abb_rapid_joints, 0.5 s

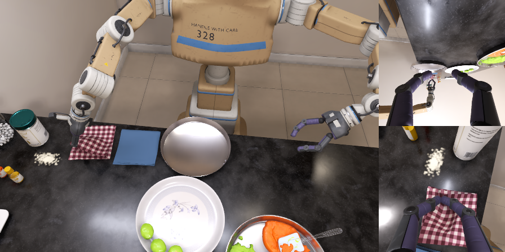R joints 104 16 -138 31 -77 19 -89, 549 -485 61, 10 -41 -91, -97 -24 1, 0, tips 0 -9 145, 0 5 146. L joints 99 54 -95 74 -56 42 -41, 506 275 124, 20 -74 -64, 97 25 1, 40, tips 0 28 146, 0 -28 146. Torso joints 486. Camera 1024 -19 867, -58 -7 -81, -11 99 0
T_ROB_R: MoveAbsJ [104.0,15.5,-138.4,30.6,-76.7,19.5,-89.1], vmax, fine, tool0;
T_ROB_R: g_MoveTo 0.0;
T_ROB_R: Set_thumb [0.0,-9.1,145.3];
T_ROB_R: Set_index [0.0,5.0,145.9];
T_ROB_L: MoveAbsJ [99.0,54.2,-94.5,74.1,-56.5,42.1,-40.7], vmax, fine, tool0;
T_ROB_L: g_MoveTo 39.7;
T_ROB_L: Set_thumb [0.0,28.4,146.1];
T_ROB_L: Set_index [0.0,-27.9,146.3];
Set_torso [486.1];

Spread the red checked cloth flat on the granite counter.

T_ROB_R: MoveAbsJ [108.6,21.6,-131.1,39.2,-78.2,14.3,-86.9], vmax, fine, tool0;
T_ROB_R: Set_thumb [0.0,15.9,130.5];
T_ROB_R: Set_index [0.0,-30.1,121.3];
T_ROB_L: MoveAbsJ [99.0,54.2,-94.5,74.3,-56.5,42.0,-40.6], vmax, fine, tool0;
T_ROB_L: Set_thumb [0.0,28.2,146.3];
T_ROB_L: Set_index [0.0,-28.0,146.3];
